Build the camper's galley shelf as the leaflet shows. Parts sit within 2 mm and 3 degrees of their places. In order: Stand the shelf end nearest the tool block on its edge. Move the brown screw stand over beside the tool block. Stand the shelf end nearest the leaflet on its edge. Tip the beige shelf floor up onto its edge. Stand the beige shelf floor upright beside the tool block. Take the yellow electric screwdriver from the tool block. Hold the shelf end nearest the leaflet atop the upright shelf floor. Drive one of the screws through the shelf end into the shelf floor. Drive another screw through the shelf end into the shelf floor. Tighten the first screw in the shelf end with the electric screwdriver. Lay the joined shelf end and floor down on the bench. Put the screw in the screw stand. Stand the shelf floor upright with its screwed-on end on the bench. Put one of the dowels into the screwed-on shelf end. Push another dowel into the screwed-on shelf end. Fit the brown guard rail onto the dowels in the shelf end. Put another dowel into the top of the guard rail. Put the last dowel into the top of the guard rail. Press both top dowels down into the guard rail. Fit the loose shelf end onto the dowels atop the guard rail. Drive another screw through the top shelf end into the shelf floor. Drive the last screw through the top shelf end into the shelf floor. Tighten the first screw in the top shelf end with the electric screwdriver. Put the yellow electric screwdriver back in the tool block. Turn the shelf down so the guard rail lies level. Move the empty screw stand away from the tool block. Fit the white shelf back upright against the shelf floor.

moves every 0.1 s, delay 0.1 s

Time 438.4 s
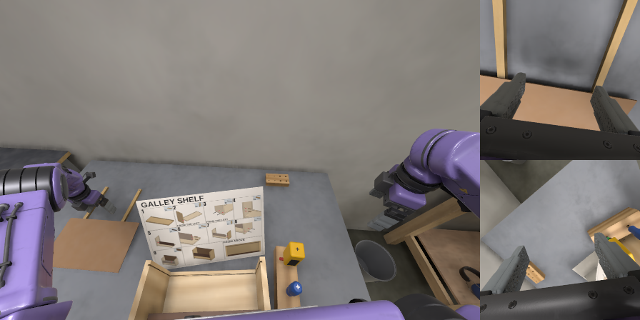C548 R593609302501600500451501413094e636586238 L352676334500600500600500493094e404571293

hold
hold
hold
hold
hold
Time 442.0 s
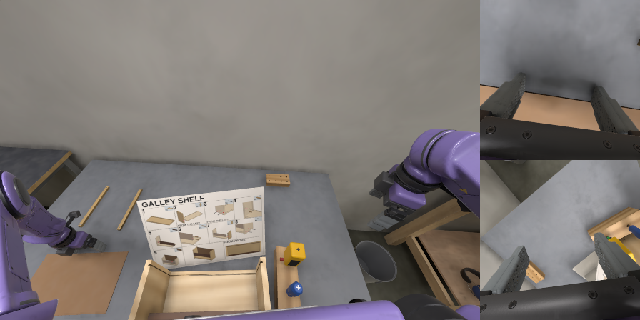C548 R593609302501600500451500413094e636586238 L350691297500600500600500504094e393566284

L498500462500497500500
L497501469500497500500
L498500476
L499500481500498500500
L499501484
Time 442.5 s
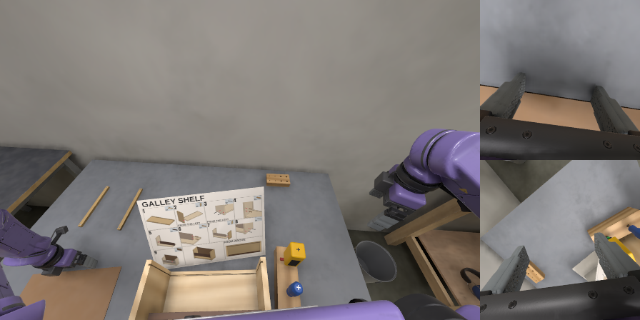C548 R593609302501600500451501413094e636586238 L349691284500600500600500508094e388562278

L499500484500498500500
L499501484
L499501488
hold
hold
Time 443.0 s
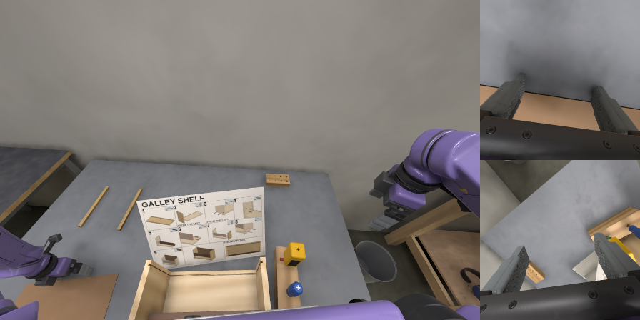C548 R593609302501600500451501413094e636586238 L349691277500600500599500510094e385561274

hold
L499500505
L499498510
L498491513
L499481513
L499472510
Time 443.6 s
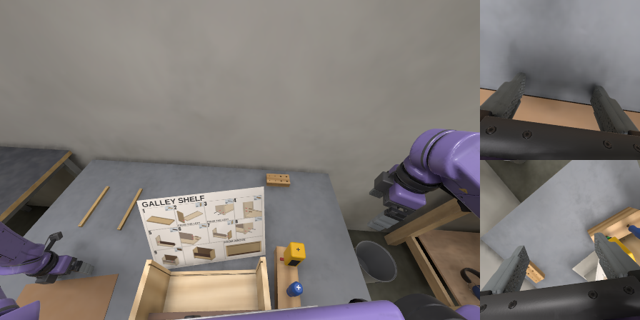C548 R593609302501600500451501413094e636586238 L349691280500600500599500510094e386560275

L500467508
L500475505
hold
hold
hold
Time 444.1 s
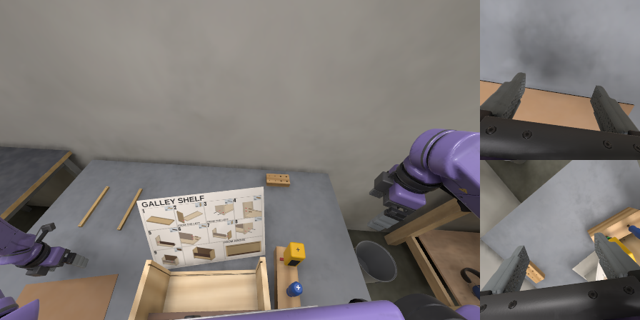C548 R593609302501600500451501413094e635586238 L348680283500600500599500510094e390552276

hold
hold
B496500500
B486500500
B471500500
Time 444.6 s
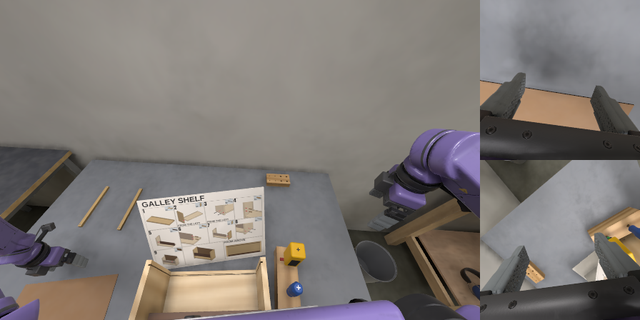C548 R593609302501600500451500413094e636586237 L348680283500600500599500510094e390552276

B457500500
B446500500
B441500500
B441500500
B445500500
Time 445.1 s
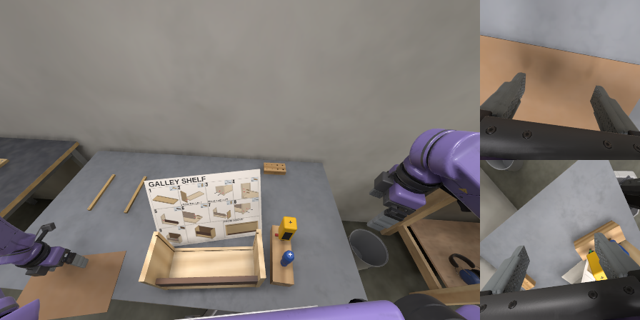C548 R593609302501600500451501413094e636586238 L348680283500600500599500510094e390553277

B453500500
B466500500
B481500500
hold
hold
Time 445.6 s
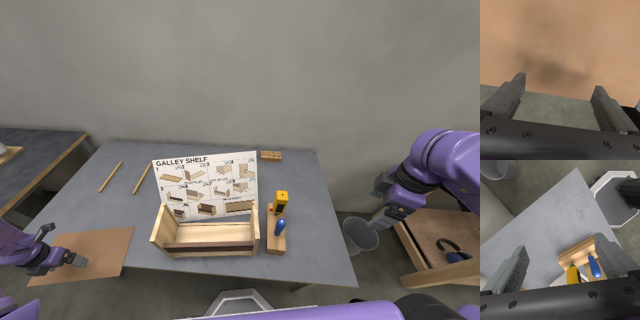C547 R593608303501600501451501413094e636587240 L348680284500600501599500510094e390553278

hold
hold
hold
hold
hold
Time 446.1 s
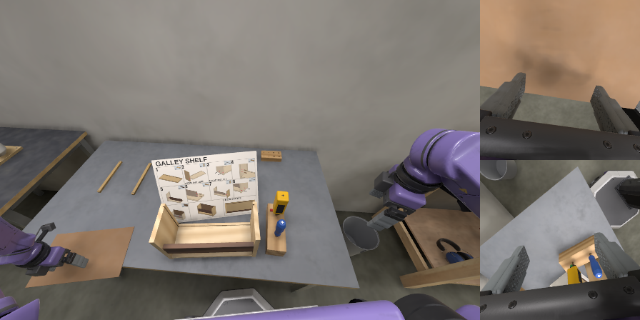C548 R593609302501600500451501413094e636586238 L348680283500600500599500510094e390552276

hold
L494487488504505504491
L488475475509510509484
L485473467512513512500
L487483469512513512500
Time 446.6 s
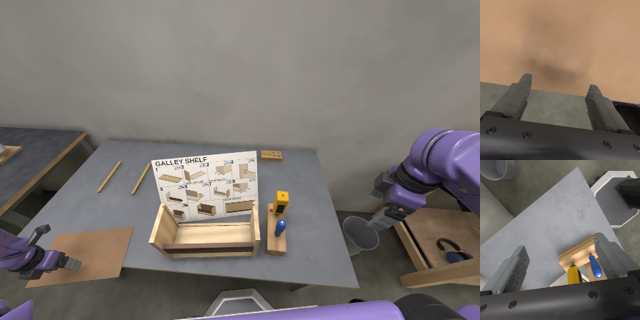C548 R593609302501600500451500413094e636586237 L346676279496600504600504505078e388547270

L492494480508510508500e481489448
L497500491e493497479
Le503499506
Le507500517
Le509501522
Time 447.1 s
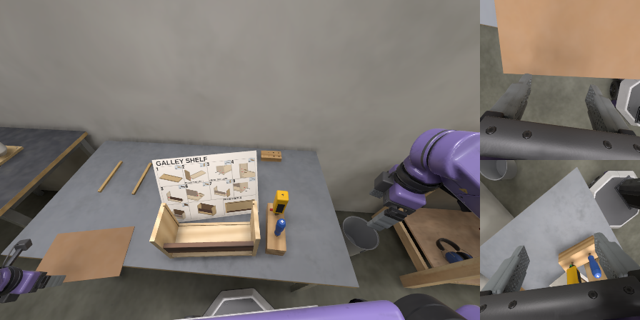C548 R593609302501600500451501413094e636586238 L343672271486598517599515494078e382541252

Le510502525
Le513504530
L499500500500500501493e515506532
L495502496503503504500e502504507
L492505489507508508494e486503478
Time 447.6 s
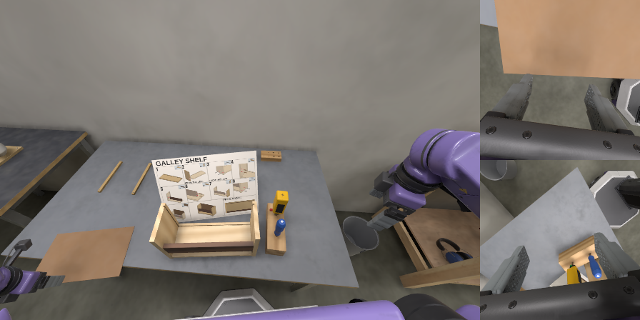C548 R593609302501600500451501413094e636586238 L343672271486598516599515494071e386542264

L491510482510511511500
L491515479512513513494
L492518480512514515500
L492518483512514516493
L497516486511513516500
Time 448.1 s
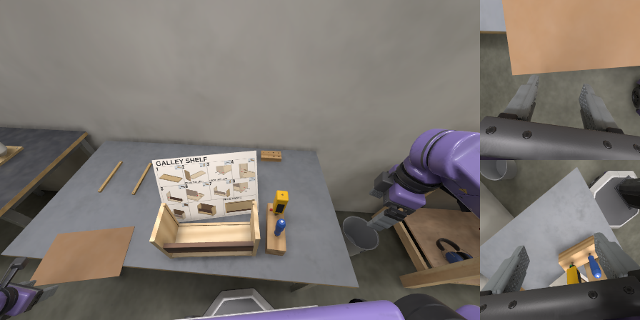C548 R593609302501600500451501413094e636586238 L340677266476591533593531482059e379547255

L501513487512513516494
L505509488512512516500
L507505491512513516495
L509501496512513515500
L510500498512513515497
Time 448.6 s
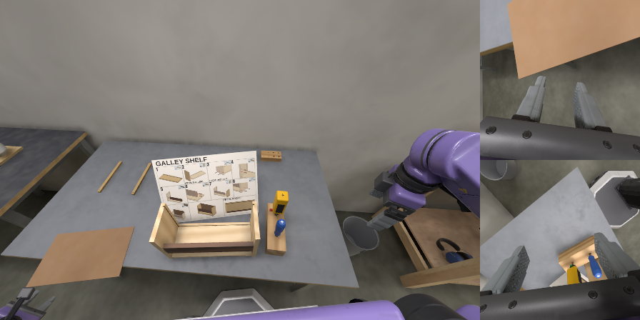C548 R593609302501600500451501413094e636586238 L340682260464576553578556473041e372558246

L510499500512514515500
L509499501512514515500
L507499501511514515500
L507500502511514514500
L506500503512514514500
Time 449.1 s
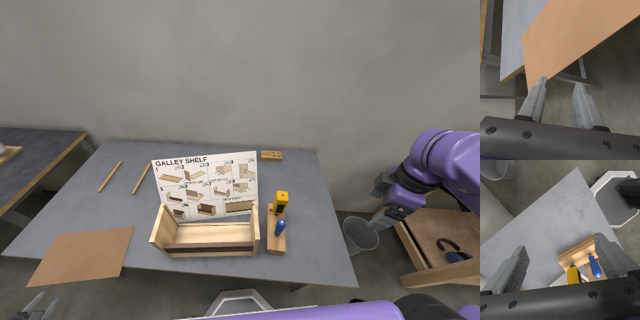C548 R593609302501600500451501413094e636586238 L344682259462557573557577471038e369568236

L506501503512514514500
L506503504512514514500
L506504504512513514500
L506505505513513514500
L506506506513513514500
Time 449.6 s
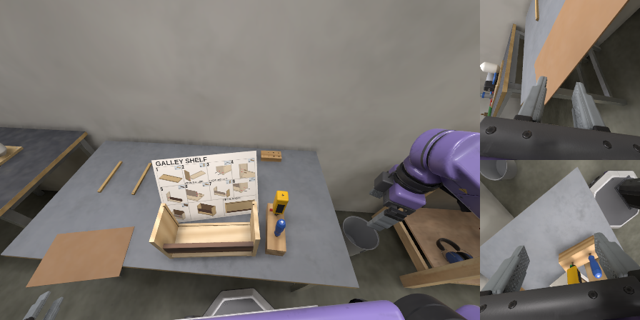C548 R593609302501600500451500413094e636586238 L347683261469535588533591476038e369581225

L506508507513513514500
L506510508513513514500
L507511510514512514500
L507513510514512513500
L506511508510509510500
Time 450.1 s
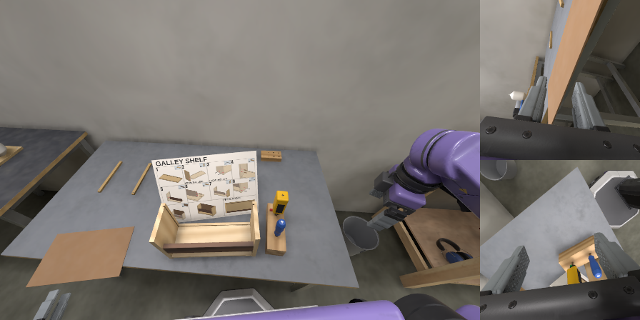C548 R593609302501600500451501413094e636586238 L349686264482511598509599491038e373598215

L504507505
L502502502502501502500
hold
hold
hold
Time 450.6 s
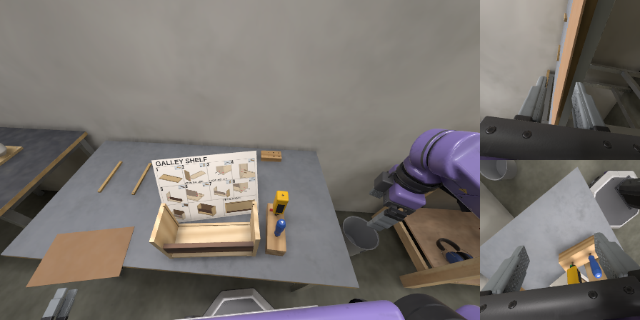C548 R593609302501600500451501413094e636586238 L351689266489500599500600500038e378608212

hold
hold
L499500499
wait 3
L500504509
L499508518500501501500
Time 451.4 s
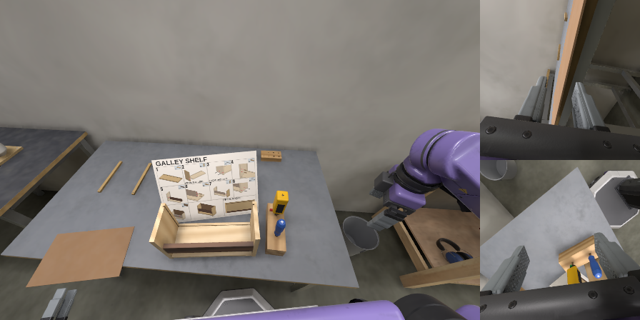C548 R593609302501600500451501413094e636586238 L351689266489500599500600500038e378608212

L498508528
L497505532e503507504
L497501533499500500500e500504504
L497500531e500503504
L497500525e501503504
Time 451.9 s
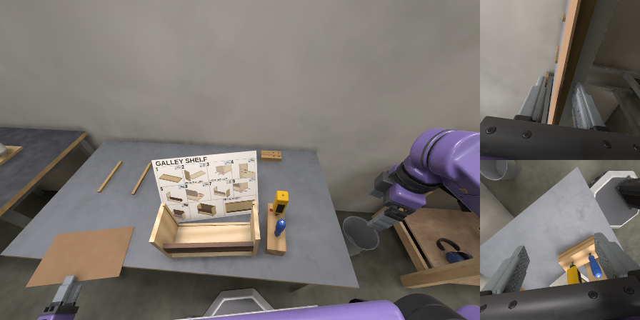C548 R593609302501600500451501413094e636586238 L350691277490500599499600500038e380611214

L498500519e501503503
L499500511
hold
hold
hold
